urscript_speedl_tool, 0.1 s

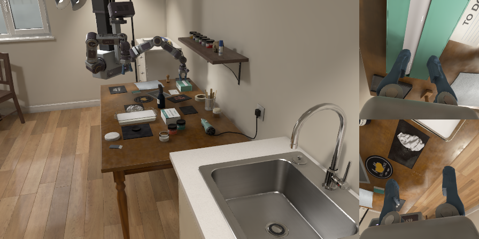R -386 575 2096, 0 100 0, -52 0 -86, 72. L 17 808 2654, 0 100 0, -97 0 -24, 28. Base. Camera 898, -1 42 91, 100 2 0

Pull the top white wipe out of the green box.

speedl(in_tool([0.000, 0.000, 0.000, 0.00, 0.00, 0.00]), a=5) # right
rq_move(0) # right
speedl(in_tool([-0.001, -0.004, 0.011, 0.00, 0.00, 0.00]), a=5) # left
rq_move(158) # left
set_base([0.000, 0.000, 0.00])
